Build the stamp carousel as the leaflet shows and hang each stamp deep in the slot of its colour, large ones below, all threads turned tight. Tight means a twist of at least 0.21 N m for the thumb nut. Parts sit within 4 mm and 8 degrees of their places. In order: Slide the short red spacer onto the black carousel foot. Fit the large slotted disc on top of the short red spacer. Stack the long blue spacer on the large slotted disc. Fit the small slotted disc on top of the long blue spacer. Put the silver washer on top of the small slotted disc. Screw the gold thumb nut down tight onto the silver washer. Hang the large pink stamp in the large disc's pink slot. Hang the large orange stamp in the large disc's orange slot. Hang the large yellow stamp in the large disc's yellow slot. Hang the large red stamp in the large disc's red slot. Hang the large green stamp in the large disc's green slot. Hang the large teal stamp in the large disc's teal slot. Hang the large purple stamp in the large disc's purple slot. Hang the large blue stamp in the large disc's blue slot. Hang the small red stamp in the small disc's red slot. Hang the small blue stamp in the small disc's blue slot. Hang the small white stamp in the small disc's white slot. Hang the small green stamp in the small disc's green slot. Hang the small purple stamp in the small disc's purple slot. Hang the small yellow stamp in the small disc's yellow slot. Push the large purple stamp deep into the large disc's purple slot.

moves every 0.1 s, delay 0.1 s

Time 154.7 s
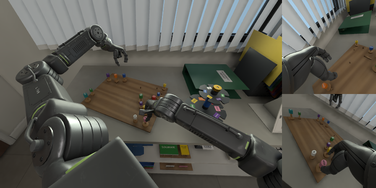C545 R505615329474597498493500600026t513512605i513566605m505537563r491534556l482533551e575573256 L471589402520597483437500423042t513488604i520433605m505433605r492466556l482467550e416561326 E549545

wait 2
R500512498t500505500i500495500
R500523498e495518497
R500525499t500505500i500495500e494524495
R500518499t500504500i500495500e493522496
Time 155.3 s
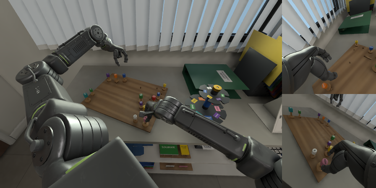C545 R505619329474597498493500600020t513516605i513562605m505537563r491534556l482533551e575575255 L471589402520597483437500423042t513488604i520433605m505433605r492466556l482467550e416562326 E549545

R500510499t500504500i500495500
Rt500504500i500495500
Rt500504500i500495500
Rt500505500i500495500
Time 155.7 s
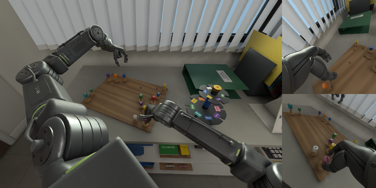C545 R505623329474597498493500600013t513521605i513557606m505537563r491534556l482533551e574581254 L471589402520597483437500423042t513488604i520433605m505433605r492466556l482467550e416562326 E549545

Rt500505500i500495500
Rt499500500i500498500
Rt500504498i500494498m500500499r500500499l501500499
Rt500506498i501493498m500500497r500500497l501500498
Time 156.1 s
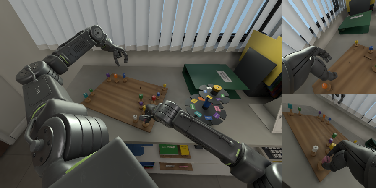C545 R505623329474597498493500600011t513522605i513554606m505537563r491534556l482533551e574581254 L471589402520597483437500423042t513488604i520433605m505433605r492466556l482467550e416562326 E549545

Rt501508498i501493498
Rm500500497l500500498
R501496498m500500497r500500498l500500498
R507484497500498500500r500500498
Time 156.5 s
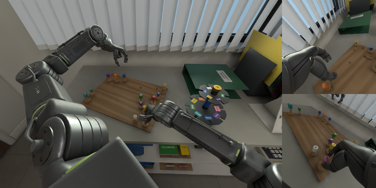C545 R505623329474597498493500600009t513523604i513553605m505537559r492534553l482533548e574581254 L471589402520597483437500423042t513488604i520433605m505433605r492466556l482467550e416562326 E549545

R516470496500496500500
R530459494500496500500m500500498r500500498l500501498
R542454493500497500500e533467488
R551452494500499500500e537459484
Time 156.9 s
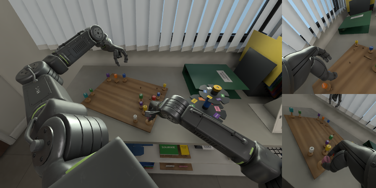C545 R511614328474597497490500600009t513523604i513553605m505537557r492534551l482533546e578577253 L471589402520597483437500423042t513488604i520433605m505433605r492466556l482467550e416562326 E549545

R554451495500501500500e537448482
R556451496500503500500r500501499e534451479
R556451496500505500500
R556451497500506500500
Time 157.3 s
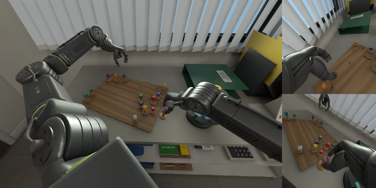C545 R527600327474597498491500600009t513523604i513553605m505537556r492534550l482534545e589564248 L471589402520597483437500423042t513488604i520433605m505433605r492466556l482467550e416562326 E549545

R556451497500507500500
R557452498500507500500
R558454498500508500500
R560458498500508500500
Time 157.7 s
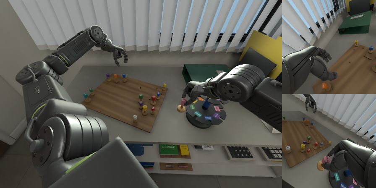C545 R545586327474597500499500600009t513523604i513553605m505537556r492535550l482534545e596555241 L471589402520597483437500423042t513488604i520433605m505433605r492466556l482467550e416562326 E549545

R562462498500509500500
R565468498500509500500e511485483
R568474499500510500500e509488486
R570483500500510500500e508492486
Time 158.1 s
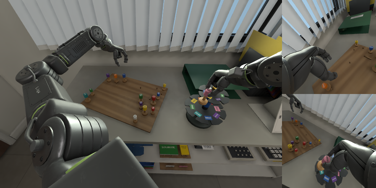C545 R564574327474597502508500600009t513523604i513553605m505537556r492535550l482534545e601550235 L471589402520597483437500423042t513488604i520433605m505433605r492466556l482467550e416562326 E549545

R571490500500510500500
R572500500500510500500
R571509501500510499500
R570519501500511499500
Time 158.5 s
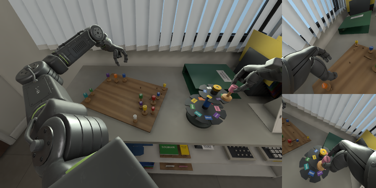C545 R586571328474596505518500598009t513523604i513553605m505537556r492535550l482534545e603548231 L471589402520597483437500423042t513488604i520433605m505433605r492466556l482467550e416562326 E549545

R567526502500511499500
R562535504500511499500
R556543506500511499500
R543552510500511499500e492521513
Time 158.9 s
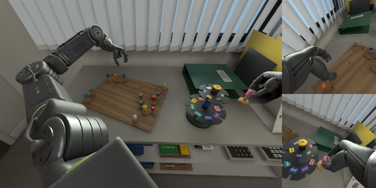C545 R609581330475596507531501595009t513523604i513553605m505537556r492535550l482534545e603553231 L471589402520597484437500423042t513488604i520433605m505433605r492466556l482467550e415562326 E549545

R529560513501510499500e490525514
R509564517501509499500e487528516
R493563518501508499500e486529516
R482555517500506499500e485526516
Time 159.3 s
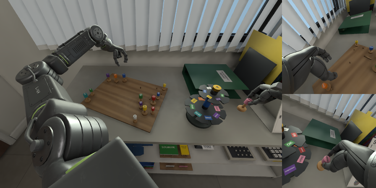C545 R615597334475596510539501592009t513523604i513553605m505537556r492535550l482534545e601559234 L471589402520597484437500423042t513488604i520433605m505433605r492466556l482467550e415562326 E549545

R478544514500504499500e487520513
R480531510e489515510
R486519506501502500500e493509507
R491510502
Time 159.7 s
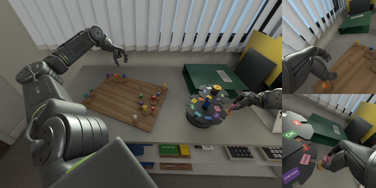C545 R610611338477597511543501590009t513523604i513553605m505537556r492535550l482534545e598566238 L471589402520597483437500423042t513488604i520433605m505433605r492466556l482467550e415562326 E549545

hold
R498501499
R499500499
hold
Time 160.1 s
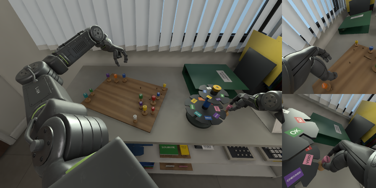C545 R608613339476596512544500590009t513523604i513553605m505537556r492535550l482534545e597567238 L471589402520597483437500423042t513488604i520433605m505433605r492466556l482467550e415562326 E549545

hold
R492499499
R484499500
R479499501
R479500501
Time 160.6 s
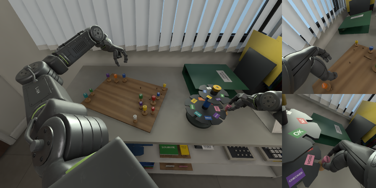C545 R606613339476596512544500590009t513523604i513553605m505537556r492535550l482534545e597567238 L471589402520597483437500423042t513488604i520433605m505433605r492466556l482467550e415562326 E549545

R483501500
R488502500
hold
R497502499
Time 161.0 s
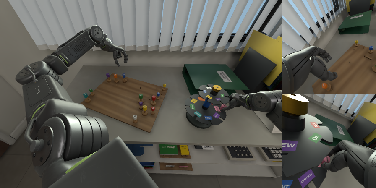C545 R601613340477597512544500590009t513523604i513553605m505537556r492535550l482534545e597568238 L471589402520597483437500423042t513488604i520433605m505433605r492466556l482467550e415562326 E549545

hold
hold
hold
hold
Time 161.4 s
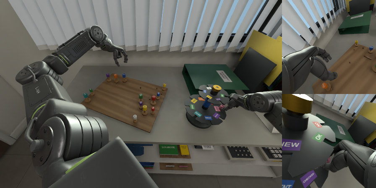C545 R600614340476596512544500590009t513523604i513553605m505537556r492535550l482534545e597568238 L471589402520597483437500423042t513488604i520433605m505433605r492466556l482467550e415562326 E549545

Lt500501500i500499500m500501500
Lt499506501i498493501m499509496
Lt500513501i496485501m499522483
Lt500519499i495481499m500527468
Lt500517498i495485497m500520465
Li496492498m501508475
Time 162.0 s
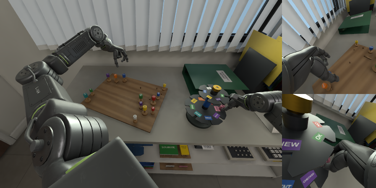C545 R600614340476596512544500590009t513523604i513553605m505537556r492535550l482534545e597568238 L471589402520597483437500423050t513500605i517419606m504455588r492466556l482467550e415562326 E549545

Lm500501489
Lm500500495
hold
Rt500504499i500497499 L496504502500498500500t500495501i500510501
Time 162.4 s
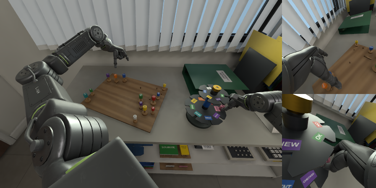C545 R600614340476596512544500590009t513523604i513553605m505537556r492535550l482534545e597568238 L471589402520597483437500423061t512511603i513411604m505463563r492466556l482467550e415562326 E549545

R500498498t500499500i500499500 L489512508500496500500t500489501i500516501
Ri500501500 L482521514500493500500t500487501i500515501
R499497498t500498500i500502500 L478527518500492500500t500487500i500513500
R504493496t500498500i500502500 L476530520500491500500t500488500i500506500
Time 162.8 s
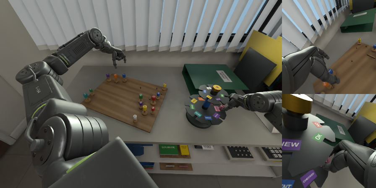C545 R600614340476596512544500590012t513521604i513554606m505537556r492535550l482534545e597568238 L468594405521596484440500420041t513499605i513427605m505463562r492466556l482467550e415562326 E549545

R512485491500501500500t500497500i500503500 L475532520501491501500t500494500i500505500
R520477480500502500500t500492500i500509500m500500502r500500502l500500501 L477531519501491501500t500495500i500503500
R524472465i500510500m500500504r500500503e524485467 L479529517501492501500t500497500
R523471450500502500500m500500504r500500503 L482526515501493500500t500496500
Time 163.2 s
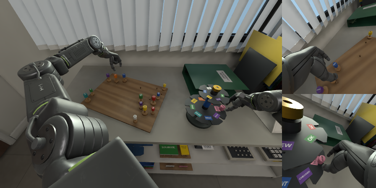C545 R604610337477597512545500589020t513516604i513560606m505537557r492535550l482534546e599567236 L461604412522596486448499415029t513490604i513434605m505463562r492466556l482467550e417561327 E549545

R519475438500502500500m500500504r500500503l500500501 L484523513501494500500t500496500i500506500r500500499
R515478432500503500500l500500501 L486519510501495500500t500499500i500501500r499500500
R511483428r500500502l500500501 L489516508501496501500i500499500
R508485427499502500500m500500501l500500501 L492513505501496501500
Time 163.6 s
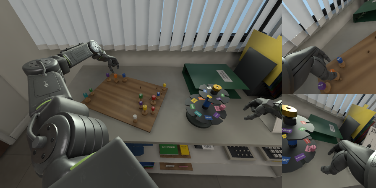C545 R610602320478597513548499588026t513513604i513566606m505537562r492535554l482534547e608562220 L456611416523596487453500412024t513487604i513437605m505463562r492467555l482467550e419559330 E549545

R506487427499502501500l500500501 L494510504e506494506
R506488427499502501500r500499501l500500501 L496507502e504495505
R506488426499502501500l501499502 L497505501500499500500e505495504
R506489426499502501500l501499502 Le502497503
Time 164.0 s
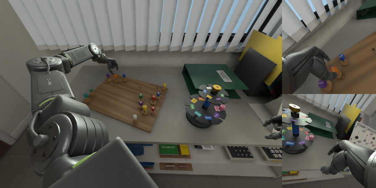C545 R613598298478597514550499587026t513513604i513566606m505537562r492534555l481534548e614561198 L454614418523597488455500410026t513487604i513434605m505463562r491467556l482467550e420559331 E549545

R505488426499502501500 L499501499500499500500
R505489426499502501500
R505489426499502501500
R506489426
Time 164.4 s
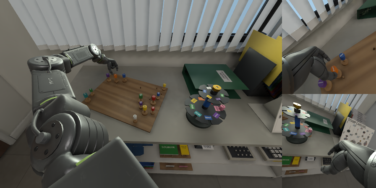C545 R615594276479597514552499585026t513513604i513566606m505537562r492534556l482533550e613559176 L454615419523597488456500410026t513487604i513434605m505463562r491467556l482467550e421558332 E549545

R506489427499502501500
R506489427
R505489427499502501500
R505491432499502500500
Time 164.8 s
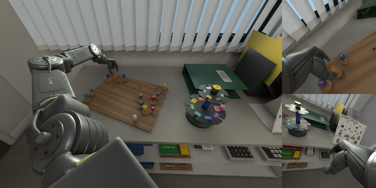C545 R617591254479597515554499584026t513513604i513566606m505537562r492534556l482533550e605557155 L454615419523597488456500410026t513487604i513434605m505463562r491467556l482467550e421558332 E549545

R504493441
R503496454
R502499468500501501500
R501500480
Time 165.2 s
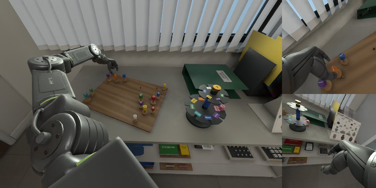C545 R618589237479597515556499583026t513513604i513566606m505537562r492534556l482533550e594554140 L454615419523597488456500410026t513487604i513434605m505463562r491467556l482467550e421558332 E549545

hold
hold
hold
hold
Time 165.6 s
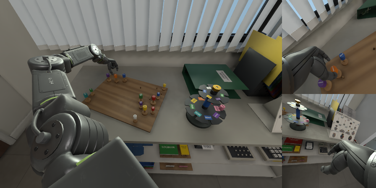C545 R618589233478596515556500583026t513513604i513566606m505537562r492534556l482533550e591554136 L454615419523597488456500410026t513487604i513434605m505463562r491467556l482467550e421558332 E549545

hold
L499511499t500495500i500505500
L499522499
L500524500t500495500
L500518500t500496500i500504500
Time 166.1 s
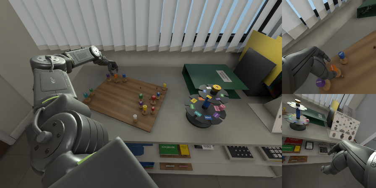C545 R618589233478597515556500583026t513513604i513566606m505537562r492534556l482533550e591554136 L454619419523597488456499410020t513484604i513438605m505463562r491467556l482467550e422558333 E549545

Lt500496500i500504500
L499504499t500496500i500504500
L499501498t500496500i500505500
Lt500496500
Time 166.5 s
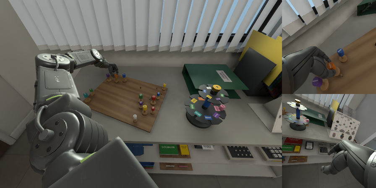C545 R618589233478597515556500583026t513513604i513566606m505537562r492534556l482533550e591554136 L454623419523597488456500410014t513479605i513442605m505463562r491467556l482467550e424558334 E549545

Lt500496500i500505500
Lt500496500i500505500
Lt500499499i500502499
Lt500494498i500506498m500500499r500499498l501500499
Lm500500497r501500497l501500498
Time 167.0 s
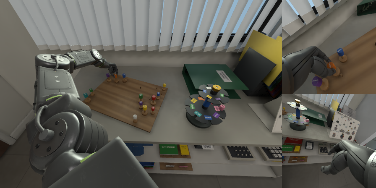C545 R618589233478597515556500583026t513513604i513566606m505537562r492534556l482533550e591554136 L454623419523597488456500410010t513477605i513446606m505463562r491467556l482467550e424558334 E549545

hold
L500496499m500500497r500500498l500500498
L500480499500504500500m500500497r500500498l500500498
L502462499500508500500r500500498l500500498
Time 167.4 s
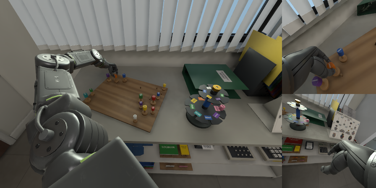C545 R618589233478597515556500583026t513513604i513566606m505537562r492534556l482533550e591554136 L454623419523597488456500410009t513476604i513446605m505463559r492466553l482467548e424558334 E549545

L508449494500510500500
L518446487500512500500
L533457477500512500500i501506499m500500499r500499499l500499499
L546470469500512500500
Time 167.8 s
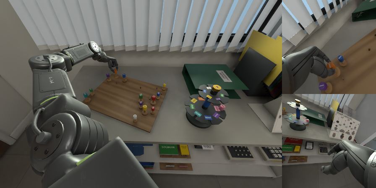C545 R618589233478597515556500583026t513513604i513566606m505537562r492534556l482533550e591554136 L456610418522597486448500414009t513476604i513446605m505463557r492467551l482467546e422557332 E549545

L555483463500512500500
L560492460500513500500
L562498458500513499500
L564501458500513499500
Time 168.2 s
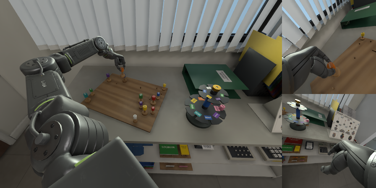C545 R618589233478597515556500583026t513513604i513566606m505537562r492534556l482533550e591554136 L471603408519597484438499422009t513476604i513446605m505463556r492466550l482466545e418558330 E549545

L565503459500513499500
L566503461499513499500
R500500499 L567504463499513499500
L568505465499513499500
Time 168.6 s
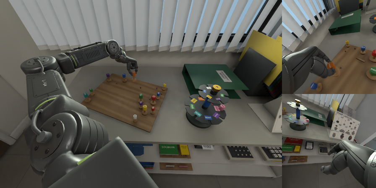C545 R618589233478597515556500583026t513513604i513566606m505537562r492534556l482533550e591554136 L490604396517597482428500431009t513476604i513446605m505463556r492466550l482466545e419557331 E549545

L569505468499513499500
L570505471500513499500
L571505474500513499500
L572504477500512500500
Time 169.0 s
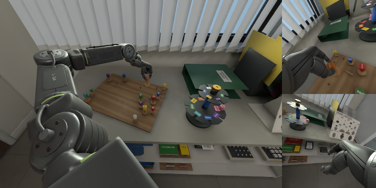C545 R618589233478597515556500583026t513513604i513566606m505537562r492534556l482533550e591554136 L511605387515597479419500441009t513476604i513446605m505463556r492466550l482466545e428554337 E549545

L573504480500512500500
L574505482500512500500
L574505485500512499500e566492518
L574505486500513499500
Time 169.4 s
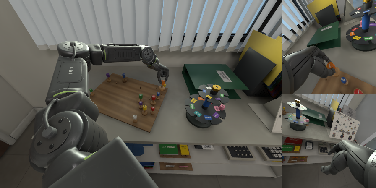C545 R618589233478597515556500583026t513513604i513566606m505537562r492534556l482533550e590554136 L533607380511597477412499453009t513476604i513446605m505463556r492466550l482466545e444551344 E549545

L574505487500512499500
L574505487500512499500
L574507486500512499500
L572508486500512499500
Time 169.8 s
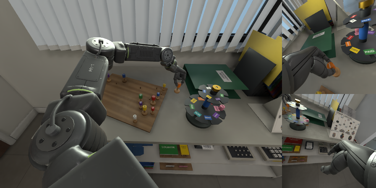C545 R618589233478597515556500583026t513513604i513566606m505537562r492534556l482533550e590554136 L556609377508597475406499465009t513476604i513446605m505463556r492466550l482466545e465550348 E549545

L563509485501511499500
L552509486501509499500
L536508488501506499500
L522506491
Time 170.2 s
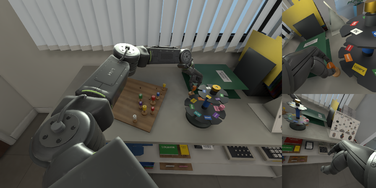C545 R618590233478596515556500583026t513513604i513566606m505537562r492534556l482533550e590553136 L576611373505597474403499477009t513476604i513446605m505463556r492466550l482466545e486555346 E549545

L511504495500502499500
hold
hold
hold
